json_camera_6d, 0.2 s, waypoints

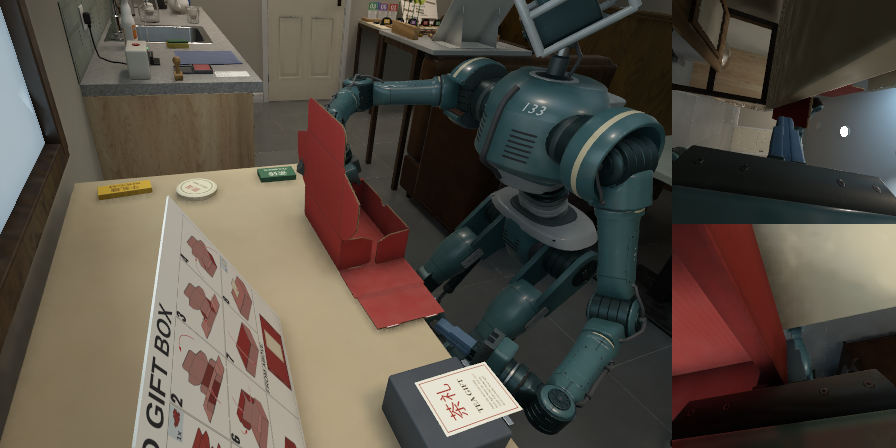R 36 -57 1029, 25 74 62, -36 -52 77, 9. L 200 192 764, -71 -53 46, 17 -77 -61, 0. Base. Camera 1334, 8 -83 -54
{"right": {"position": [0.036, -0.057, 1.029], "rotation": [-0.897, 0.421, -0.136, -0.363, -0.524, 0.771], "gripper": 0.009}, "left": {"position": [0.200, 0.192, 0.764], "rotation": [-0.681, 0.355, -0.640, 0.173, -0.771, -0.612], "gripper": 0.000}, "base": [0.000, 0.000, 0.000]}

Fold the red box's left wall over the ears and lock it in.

{"right": {"position": [0.037, -0.054, 1.032], "rotation": [-0.887, 0.447, -0.115, -0.363, -0.522, 0.772], "gripper": 0.000}, "left": {"position": [0.186, 0.170, 0.765], "rotation": [-0.682, 0.356, -0.639, 0.141, -0.794, -0.592], "gripper": 0.000}, "base": [0.000, 0.000, 0.000]}
